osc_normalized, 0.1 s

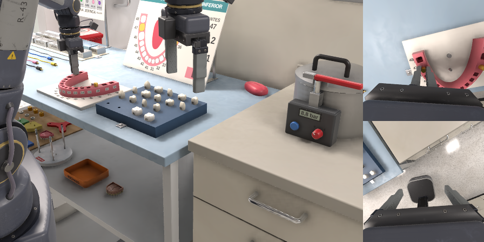R 443 -138 253, 0 1 -100, -12 -99 -1, 110. L 465 614 56, 1 0 -100, -2 -100 0, 12. Base. Camera 35 -781 511, 48 77 -42, 85 -53 -1

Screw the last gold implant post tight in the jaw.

[0.000, 0.000, 0.000, 0.000, 0.000, 0.000, -1.00, 0.000, -0.002, -0.002, 0.005, 0.003, -0.333, 1.00, 0.000, 0.000, 0.000]
